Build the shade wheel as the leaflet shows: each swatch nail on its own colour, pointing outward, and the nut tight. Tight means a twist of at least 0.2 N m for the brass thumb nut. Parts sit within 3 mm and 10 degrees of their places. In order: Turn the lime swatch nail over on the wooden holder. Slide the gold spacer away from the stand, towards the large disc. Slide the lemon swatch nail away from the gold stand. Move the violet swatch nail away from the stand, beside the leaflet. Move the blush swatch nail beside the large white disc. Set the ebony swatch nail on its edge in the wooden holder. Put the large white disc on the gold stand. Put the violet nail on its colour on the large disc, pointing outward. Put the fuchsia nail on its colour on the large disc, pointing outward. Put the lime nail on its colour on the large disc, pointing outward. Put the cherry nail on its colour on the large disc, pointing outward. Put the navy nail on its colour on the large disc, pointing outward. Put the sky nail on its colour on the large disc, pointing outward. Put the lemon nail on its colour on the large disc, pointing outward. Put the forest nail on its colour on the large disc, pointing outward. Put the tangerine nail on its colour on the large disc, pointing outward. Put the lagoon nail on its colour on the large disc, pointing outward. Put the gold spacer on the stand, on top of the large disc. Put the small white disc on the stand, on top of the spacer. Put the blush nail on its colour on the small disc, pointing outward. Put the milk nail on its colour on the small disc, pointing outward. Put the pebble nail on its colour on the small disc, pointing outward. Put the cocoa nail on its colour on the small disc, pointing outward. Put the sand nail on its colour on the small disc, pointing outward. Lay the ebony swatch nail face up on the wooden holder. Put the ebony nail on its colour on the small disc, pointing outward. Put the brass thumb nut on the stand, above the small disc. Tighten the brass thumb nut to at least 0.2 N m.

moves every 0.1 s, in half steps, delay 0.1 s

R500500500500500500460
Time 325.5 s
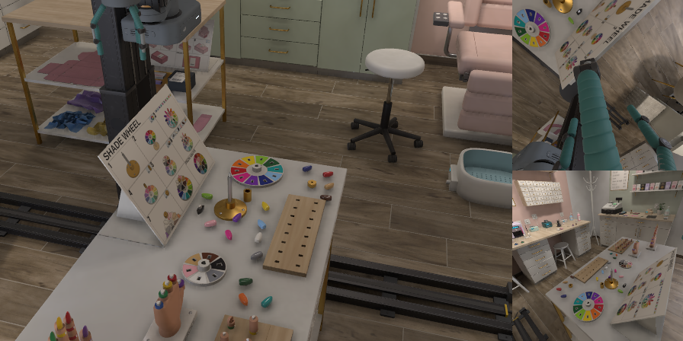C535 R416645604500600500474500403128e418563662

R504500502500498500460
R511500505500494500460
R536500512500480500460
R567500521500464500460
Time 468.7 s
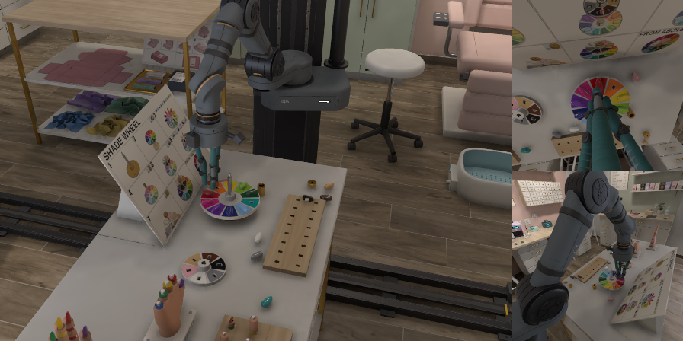C535 R473722564499600499484500599019e494613609

R509522542501578498500
R506530528502552501500
R505530515502528501500
R502520505
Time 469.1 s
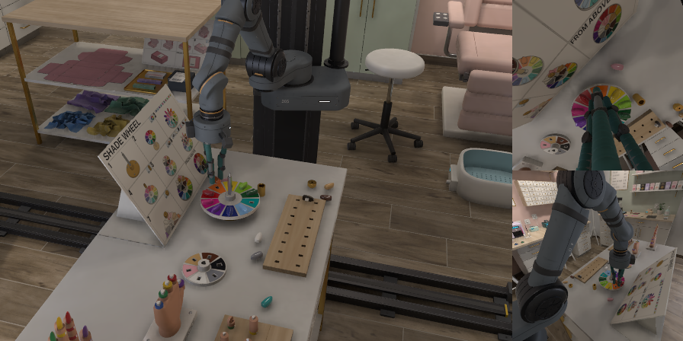C535 R475727572500600500535500594019e495612610

R499508502500502500500
R500502500
hold
hold
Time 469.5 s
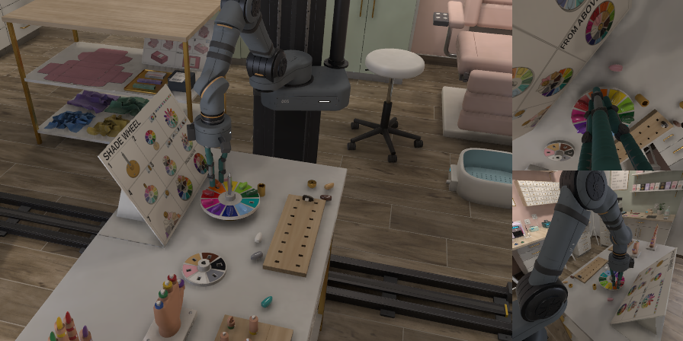C535 R475729572500600500537500593019e494612609

hold
R499502502
R499504502
R499508502
R500512500
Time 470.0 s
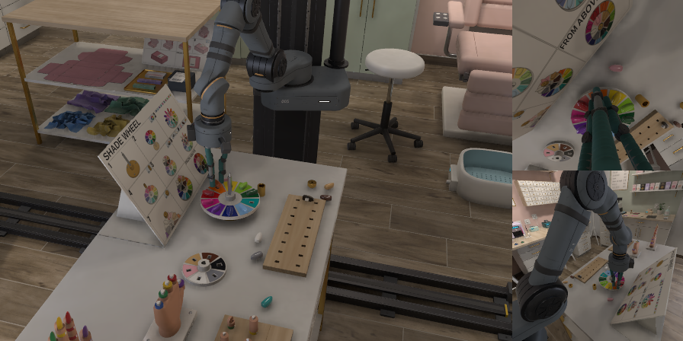C535 R475729573500600500537500593019e494613609

R500512500
R498510499500498500500
R498512499500496500500
R499512497
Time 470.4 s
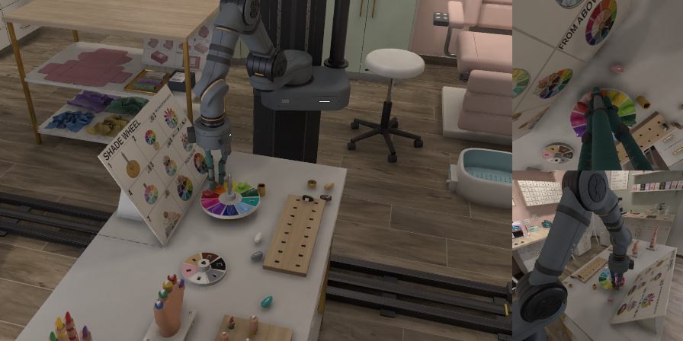C535 R475731573500600500535500594019e493614607

hold
hold
R498502499500500500510
hold
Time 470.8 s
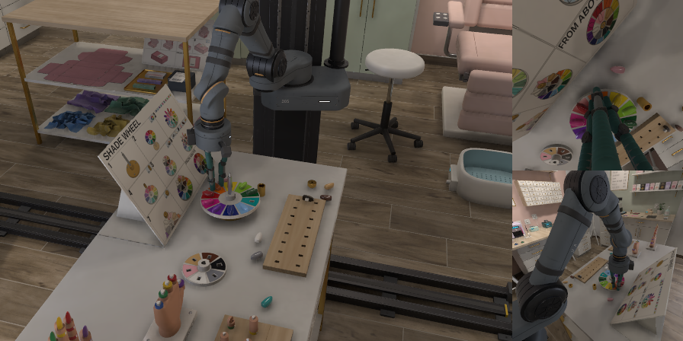C535 R475732572500600500535500594021e493614607

hold
hold
hold
R501490498
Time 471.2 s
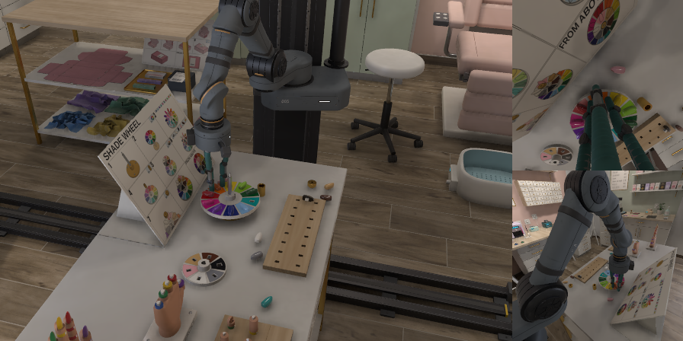C535 R475732572500600500535500594029e493614607

R500476496499498502503
R497458480497492503500
R495446459494482504500
R493448426490466509500
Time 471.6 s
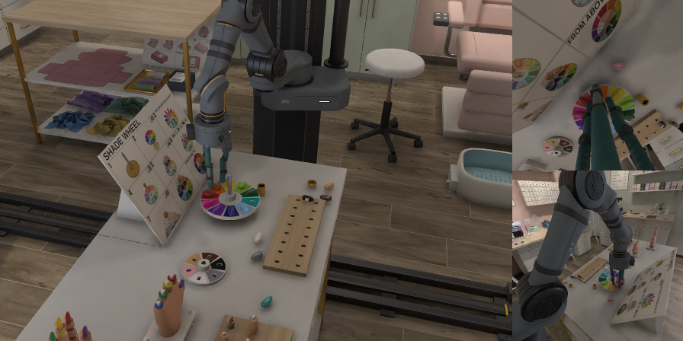C535 R474724568498600497529503596032e495612610

R493458396486452514500
R497474374484442517500
R502490367483440521500
R510498368482438523500
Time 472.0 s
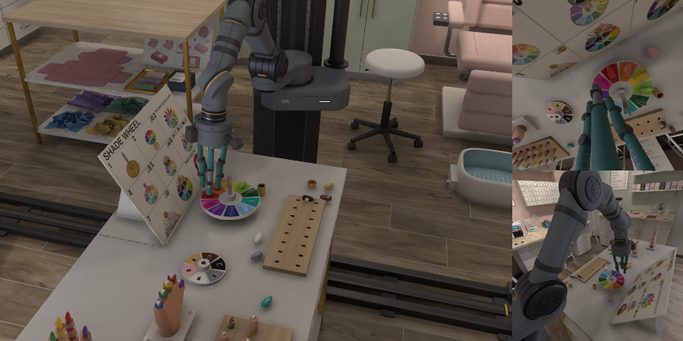C535 R473718543490598485488514598032e499616602

R518500369483438526500
R528498373485438531500
R536498374486438533500
R546498376486440535500
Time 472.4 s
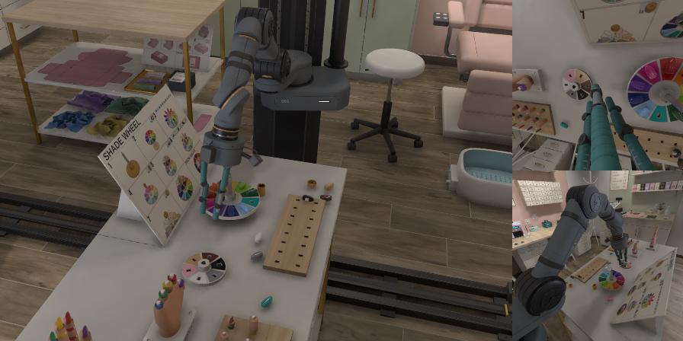C535 R479717516481593469443515581032e506624591

R551500380488442536500
R560498384491444539500
R567500387492444542500
R577516391493446545500
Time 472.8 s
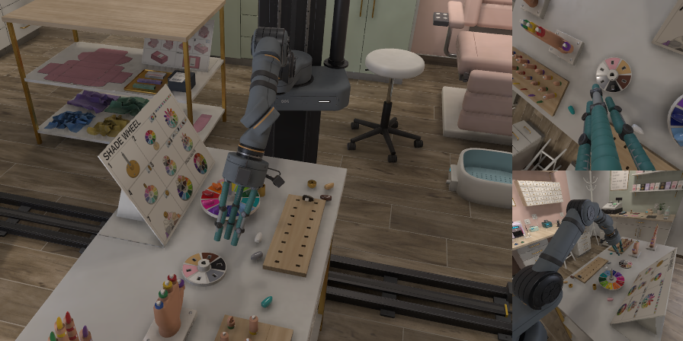C535 R491717491472584454413498549032e517634581

R581538395494450547500
R581556408495456543500
R572566423496464537500
R548558450496476526500
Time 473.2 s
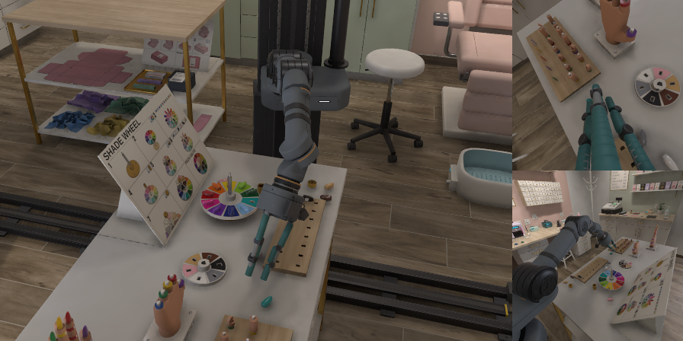C535 R507728472465574442406471519032e532653571

R526544472498486514500
R509524489498494506500
R502510496
hold
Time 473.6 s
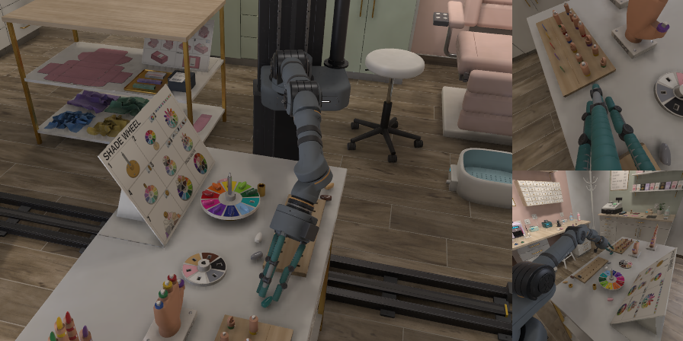C535 R511734469464571439408464514032e536661569

hold
R499512497
R497522497500502500500
R496526498
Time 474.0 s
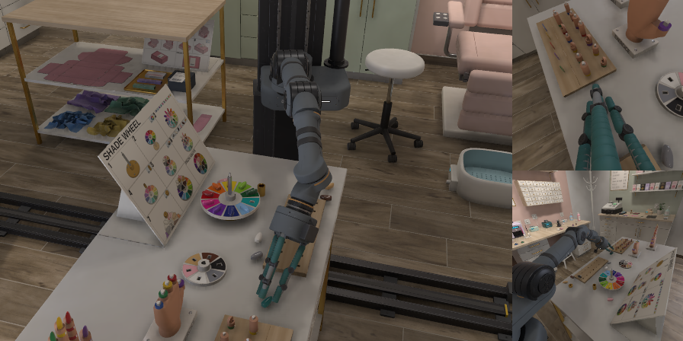C535 R511736469464571439408465515032e536664569

R498522499500502500468
R498514499
hold
hold
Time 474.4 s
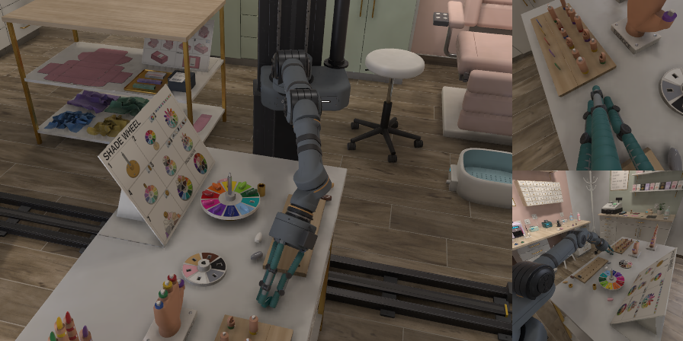C535 R510739468463571440408465515021e536667568

hold
hold
hold
hold
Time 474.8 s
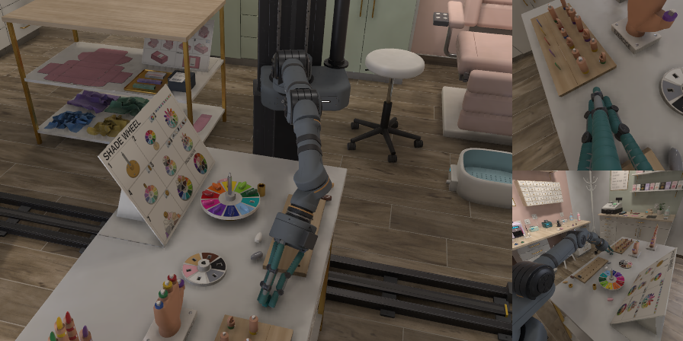C535 R510739468463571440408465515019e536667568

hold
R497492514500504500500
R488482534503510499500e491450511
R475472572503520497500e483422521
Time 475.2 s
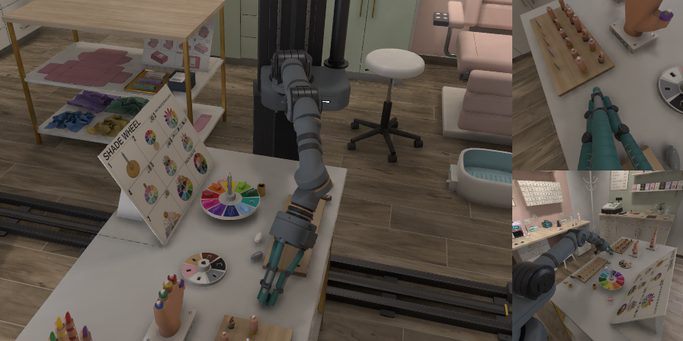C535 R510738471461571441408465518019e535662569

R464472606506532496500
R458480630505540498500
R455492637504542500500
R455500637504544502500
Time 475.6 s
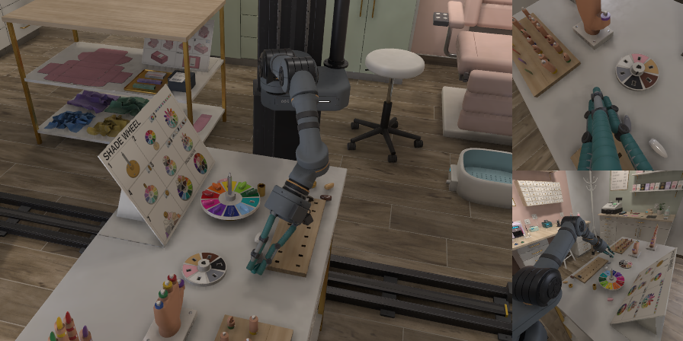C535 R502733496449572453415466540019e532644577

R454504635501544503500
R460512620500540504500
R467520599500532504500
R480524561501522503500
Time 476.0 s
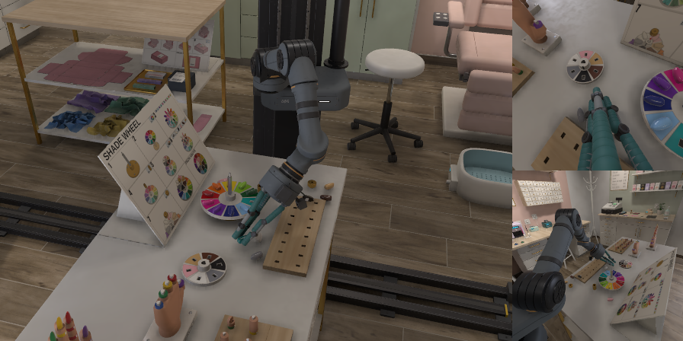C535 R493735521437571468429466562019e531639583

R491520529
R498512510502504501500
hold
hold
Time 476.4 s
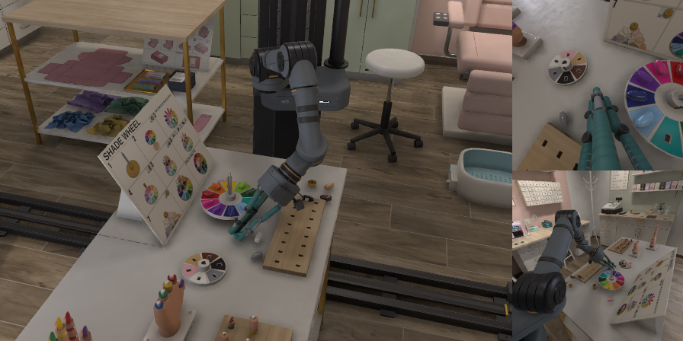C535 R492738525435571471432465565019e532640583

hold
R501502498
R500506500
R500510500
R500512500
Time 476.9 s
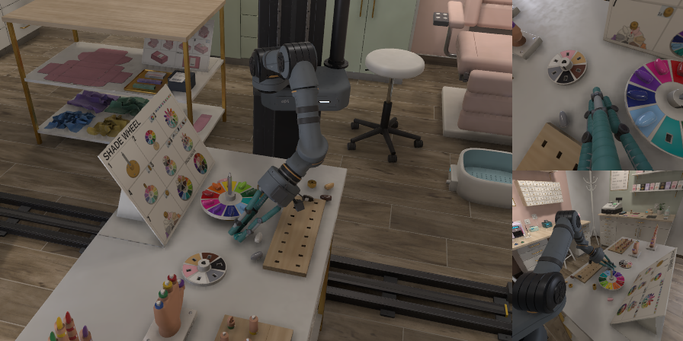C535 R492739525435571471432465565019e532641582

R500508500
R500500500
hold
hold
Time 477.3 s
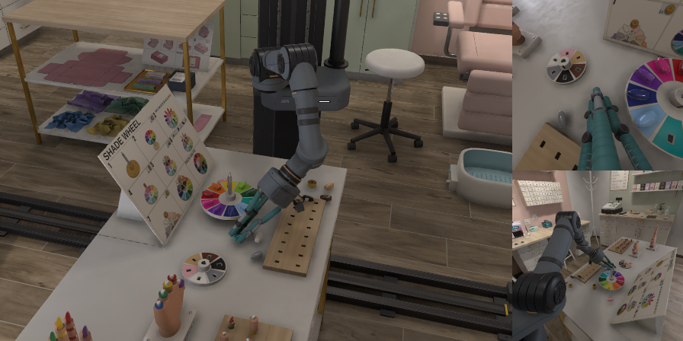C535 R492740525435571471432465565019e532641582

hold
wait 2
R500500500500500500511
hold
hold
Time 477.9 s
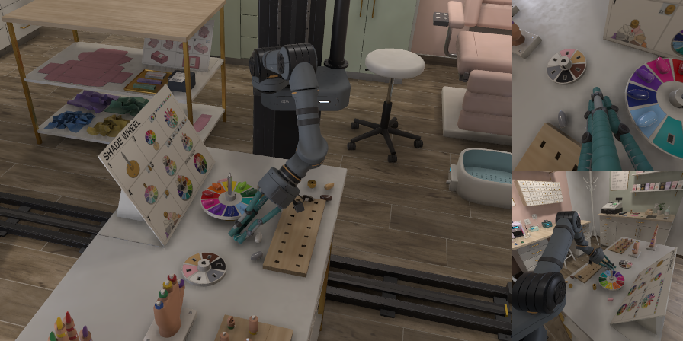C535 R492740525435571471432465565023e532641582

hold
hold
R500494500501500498500
R498486499502500494500
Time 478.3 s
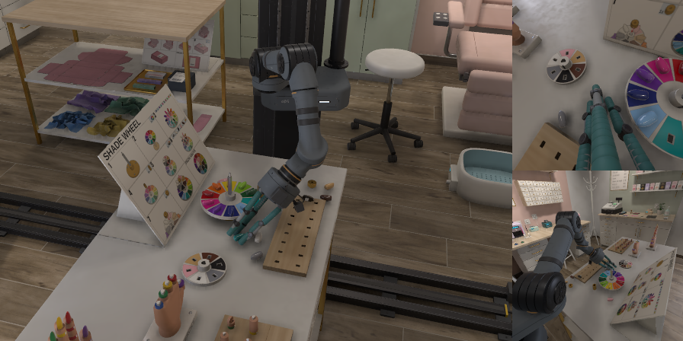C535 R492740525436571471432465565030e532641582

R497480501508500486500
R497478501513500477500
R498484499517498468500
R499494497518498462500
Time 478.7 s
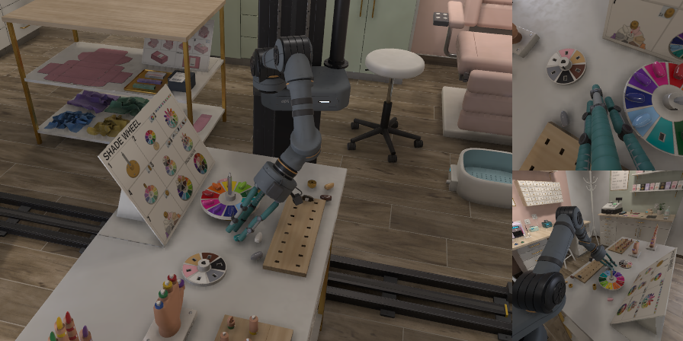C535 R492735525445580476428469562030e526633584

R496502498518498460500
R496504498518498460500
R497502497518498460500
R499502497518498460500
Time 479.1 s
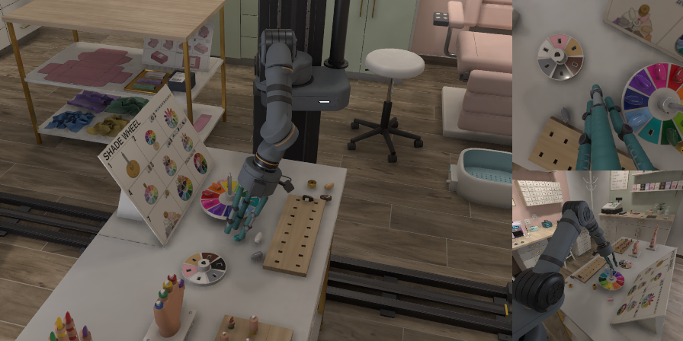C535 R491735525470595488420483558030e515633583

R500504500515498463500
R500502500514498467500
R500500500510498476500
R501502498506500485500
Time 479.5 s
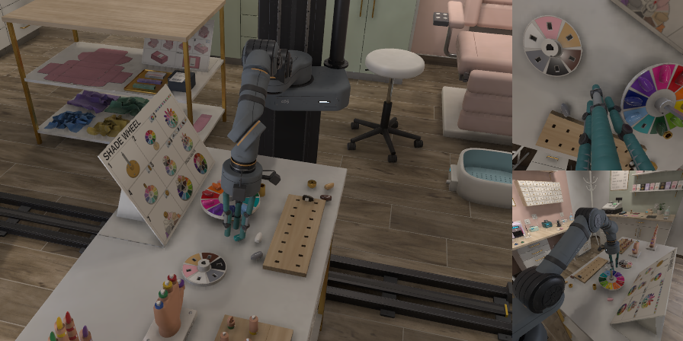C535 R491735525495600498417497556030e506641579

R503502499503500493500
hold
hold
R504504502
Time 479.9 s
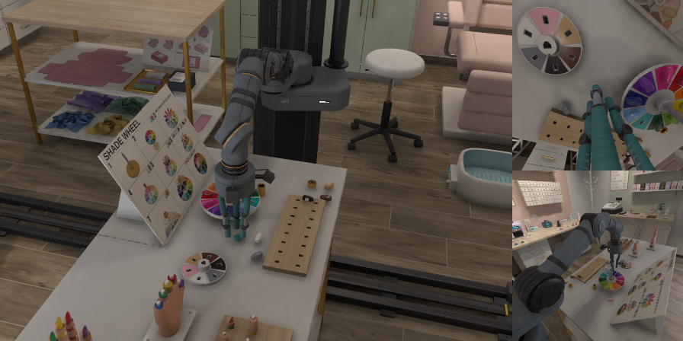C535 R491736525500600500417500555030e505643579

R507510503499498502500
R507514503
R504516502
R500516500
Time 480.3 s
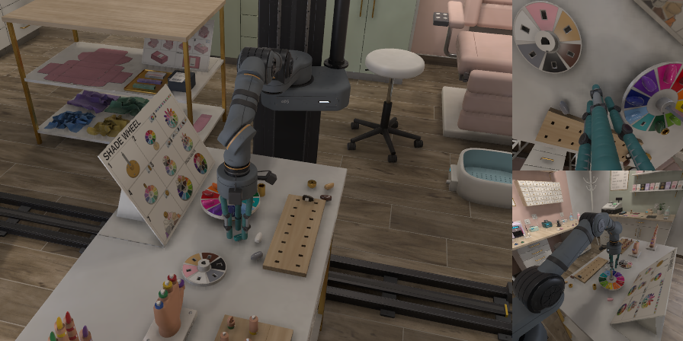C535 R493738525499600500416499554030e505643579

R498516499500500500470
R500510500
R500504500
hold
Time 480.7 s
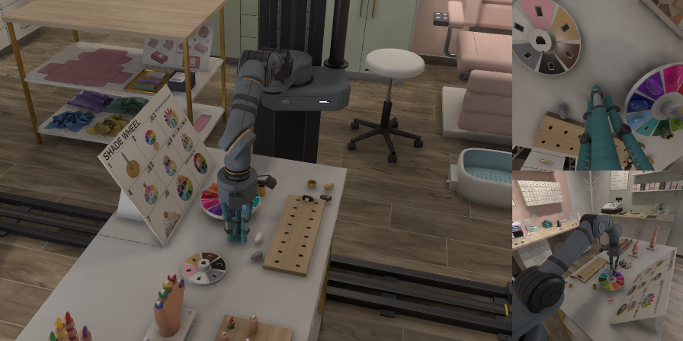C535 R493740525499600500416499554020e505644578

hold
hold
hold
hold
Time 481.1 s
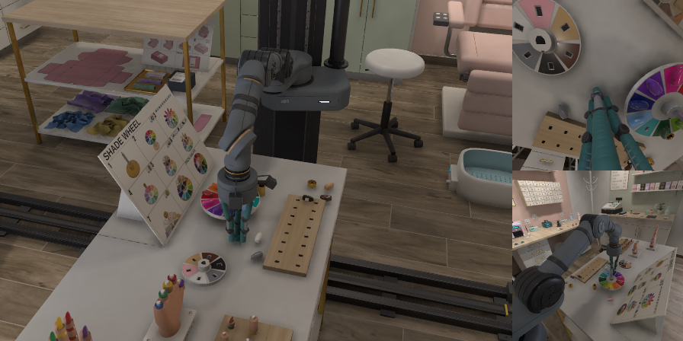C535 R492740525499600500416499554019e505644578

R510486506500506500500
R525470519500516500500
R545450542500536500500
R557438566500554500500
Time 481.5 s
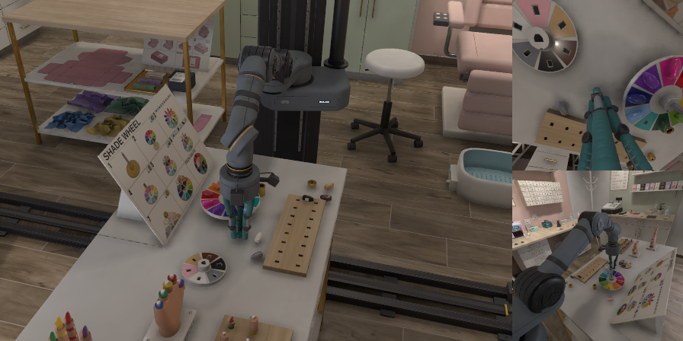C535 R496736528499600500421500562019e508635582

R544436583501564498500
R523446591503566499500
R496480591503562497500
R480510581503552499500
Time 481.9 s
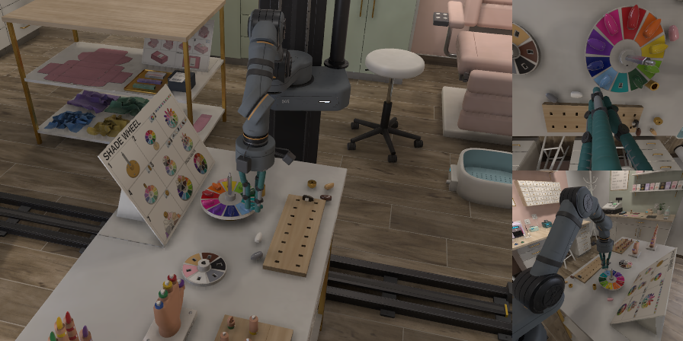C535 R504724545499600498457501590019e511617597

R482522551503532499500
R492518520503512499500
R500512504
R500504500502500501500
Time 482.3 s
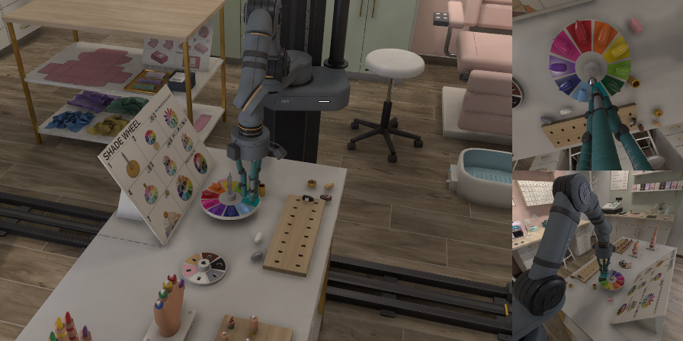C535 R501728554500600500476500597019e509616599

hold
hold
hold
R502502501500498500500
R501504503500496500500
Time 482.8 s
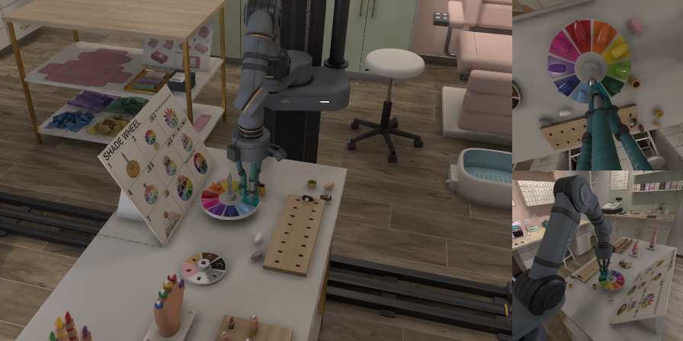C535 R501728554500600500476500597019e509616598

R501506503
R500510500
R501512498
R501512498500502500500
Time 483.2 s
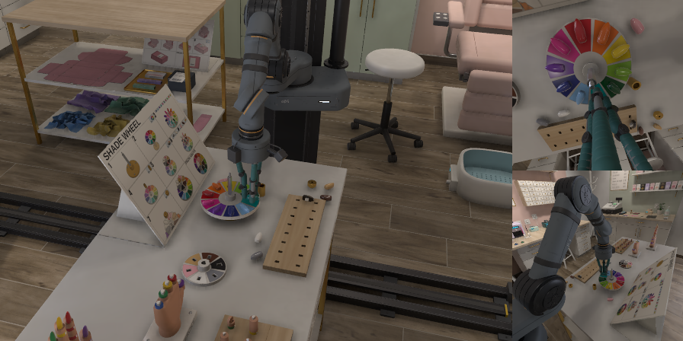C535 R501730555500600500474500597019e509617598

R499510497498504499500
R499508497498504499500
R498504499500504500500
hold
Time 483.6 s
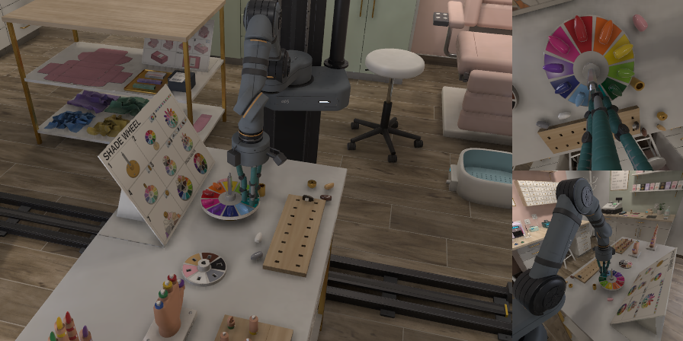C535 R501732554500600500477501597019e509618597

hold
R500502500500500500510
hold
hold
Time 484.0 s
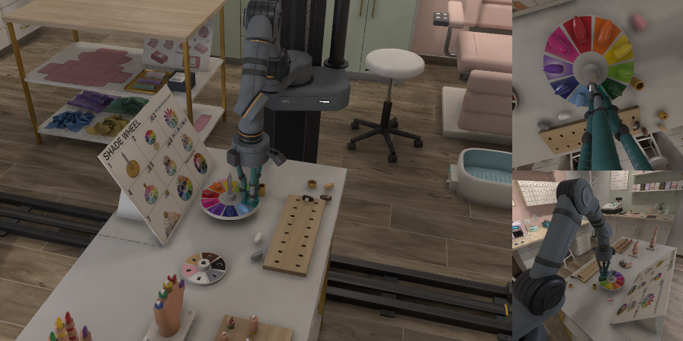C535 R501732554500600500477500597022e509618597

hold
R498500499
R498490499
R502478501500500500509
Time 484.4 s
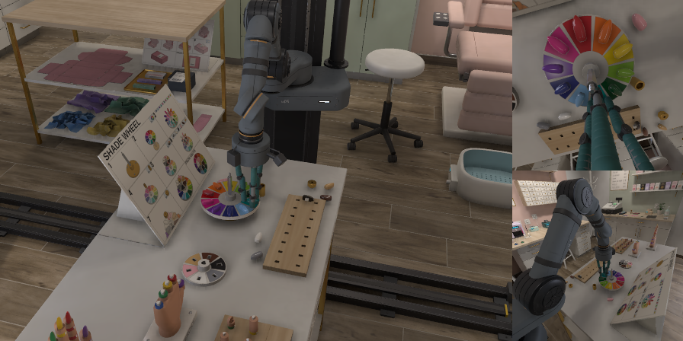C535 R501732554500600500477500597029e509618597

R523466512
R548462526500498500500
R557476547e526468543
R548496567500498500500
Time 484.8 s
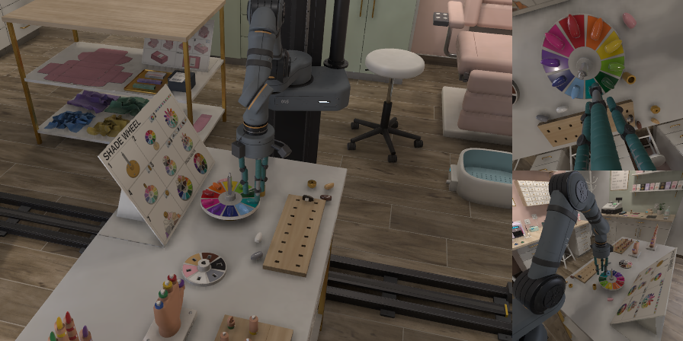C535 R507725558500600499477501597038e514612604

R516522582502498501500
R491542585503498499500
R483544562
R486534533
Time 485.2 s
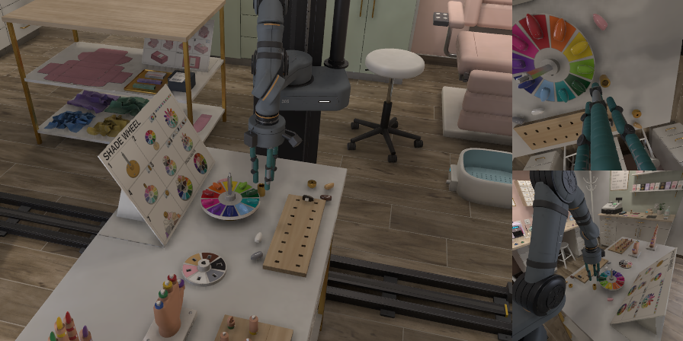C535 R510730575500600500475500597038e513609609

R495520513
hold
R500500500500498500500
hold
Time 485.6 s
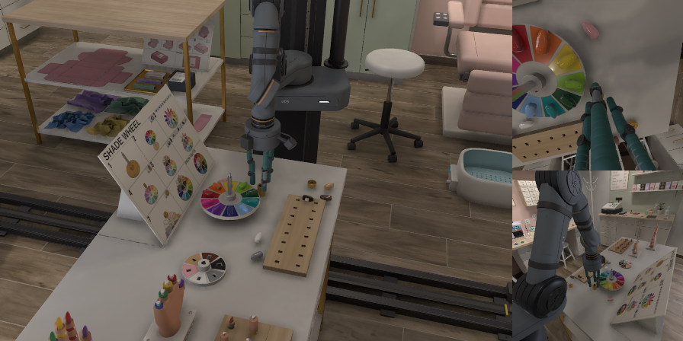C535 R509734577500600500475500597038e512610608

R500500500500500500500
hold
R500508500
R498518499
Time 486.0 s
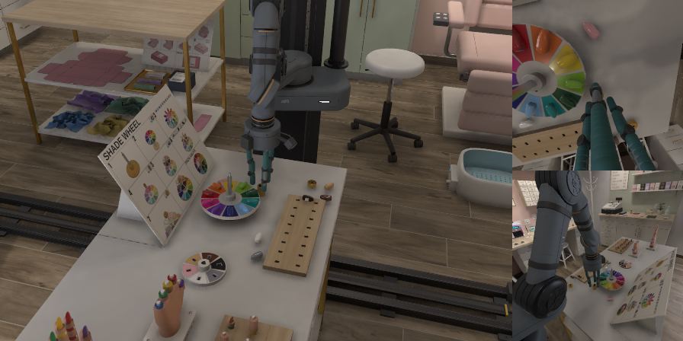C535 R509735577500600500475500597038e512610608

R498524499
R500522500500500500462
R500514500
R500506500
